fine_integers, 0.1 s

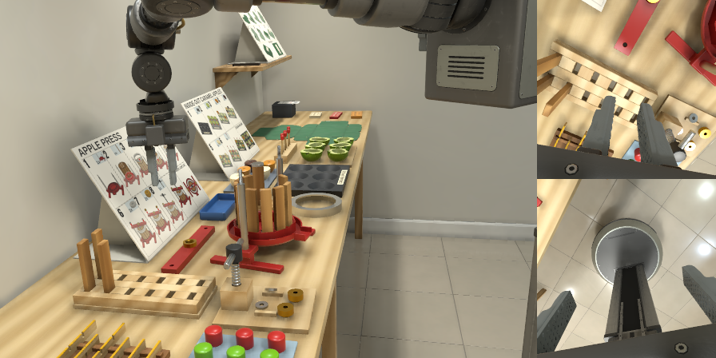R 281 -60 442, 0 0 -100, 0 -100 0, 110. L 430 577 223, 0 -1 -100, -52 -85 1, 24. Base. Camera -499 947 511, 80 -53 -29, -56 -82 -5
28105,-6024,44208,31416,-11,3,11000,42990,57695,22338,30161,-8546,-17,2393,0,0,0

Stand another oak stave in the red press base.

28132,-6032,44230,31414,-12,2,11000,42747,63302,21606,29741,-10189,-38,2393,0,0,4
